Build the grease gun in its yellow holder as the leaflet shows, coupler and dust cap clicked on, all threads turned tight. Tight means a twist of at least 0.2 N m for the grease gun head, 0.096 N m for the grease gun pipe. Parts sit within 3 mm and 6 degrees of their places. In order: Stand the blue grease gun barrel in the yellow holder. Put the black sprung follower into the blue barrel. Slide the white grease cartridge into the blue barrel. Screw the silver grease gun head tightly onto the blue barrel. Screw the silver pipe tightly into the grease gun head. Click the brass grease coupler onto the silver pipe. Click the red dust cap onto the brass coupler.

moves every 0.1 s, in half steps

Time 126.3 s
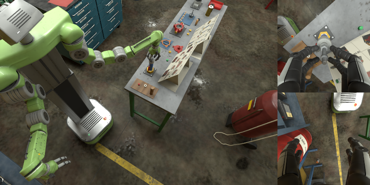C562 R386761251500600500564500577126t518426647i518574647m482574647r482426647e357724318 L538763471499600500588501548028t519523646i518479646m482480646r482520646e469720443

L508496512501382497500
L507498514500384500500
L503496516500384500500
L501496516500384500500r500501500
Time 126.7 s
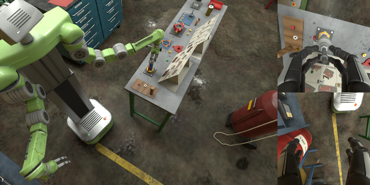C562 R386761251500600500564500577126t518426647i518574647m482574647r482426647e357724318 L540763474499600500521500598026t519521647i518479646m482479646r482521646e470714444

L498498518500384500500
L493498517502384499500
L488496515502384499500
L486498513499382498500e491490505
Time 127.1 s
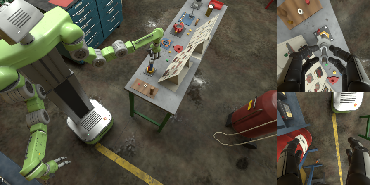C562 R386761252500600500564500577126t518426647i518574647m482574647r482426647e357724318 L539763477499600500441499580026t519521647i518479646m482479646r482522646e470709446

L483496512499382498500e491504505
L482498508500384500500e490508501
L480498505500384500500e489508499
L479498501500384500500e486504496
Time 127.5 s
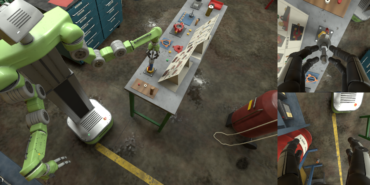C562 R386761251500600500564500577126t518426647i518574647m482574647r482426647e357724318 L536763479500600500400500508026t519521647i518479646m482479646r482522646e467710446

L480498496500384500500e485506494
L480496492500382500500
L482498489500382500500e487504492
L483498489500386500500e489510491
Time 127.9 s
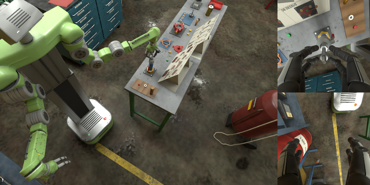C562 R386761251500600500564500577126t518426647i518574647m482574647r482426647e357724318 L532763478500600500428500430026t519521647i518479646m482479646r482522646e463710445

L488498489498404501500e492510494
L492496490500428500500
L496498493500456500500
L496498495500478500500
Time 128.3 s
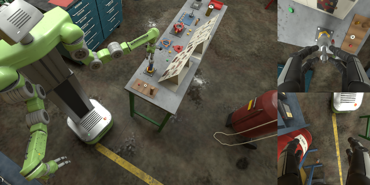C562 R386761251500600500564500577126t518426647i518574647m482574647r482426647e357724318 L531763476500600500475500403026t519521647i518479646m482479646r482522646e462711443

L497498499500490500500
hold
hold
hold
L497498499t500494499i500504500m500504500r500495500
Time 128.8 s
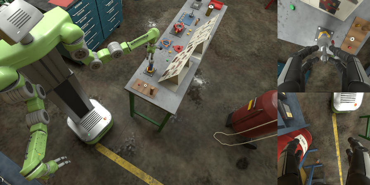C562 R386761251500600500564500577126t518426647i518574647m482574647r482426647e357724318 L531763476500600500479500402026t519521647i518479646m482479646r482522646e462711443

L496500499
L496500499500498500500t500495500
Lt500496500i500504500m500504500r500495500
Lt500501500i500504500m500504500r500495500
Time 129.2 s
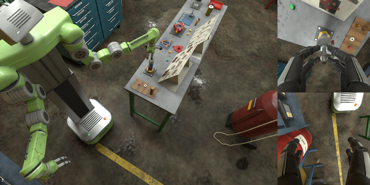C562 R386761251500600500564500577126t518426647i518574647m482574647r482426647e357724318 L531763476500600500480500402016t519515647i518484646m482484646r482516646e462711443

hold
Li500504500m500504500r500495500
Li500499500m500504500
Lt500496499i500506498m500505498r500494498
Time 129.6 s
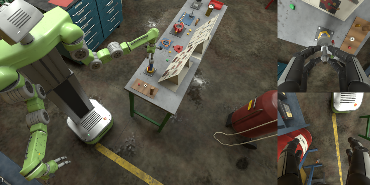C562 R386761252500600500564500577126t518426647i518574647m482574647r482426647e357724318 L531763476500600500480500402016t519517646i518485646m482489646r482511646e462711443

L497498499499506498500t500486495i500519492m500517492r500483491
L499498503499530498500t500477490i500531484m500528484r500472483
L501498508500560500500t500476488i500533480m500527483r500473482
L504498511500588500500i500533481m500526484r500474484
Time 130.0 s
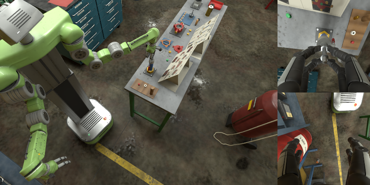C562 R386761251500600500564500577126t518426647i518574647m482574647r482426647e357724318 L531763477500600500460500408011t519514646i518487646m482495643r482505643e462712444

L508498512500604500500t499477488
L510498511500612500500
Re500498500 L513498508500614500500e520518510
L512498504500614500500
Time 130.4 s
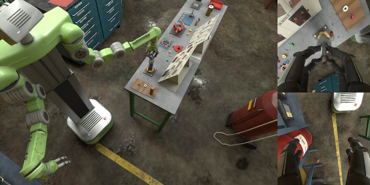C562 R386761251500600500564500577126t518426647i518574647m482574647r482426647e357724318 L534763479499600500403499474011t518514646i518487646m482495643r482504643e466714446

L513498502500614500500
L514498497499614498500
L513498494499614498500
L511498490500614500500
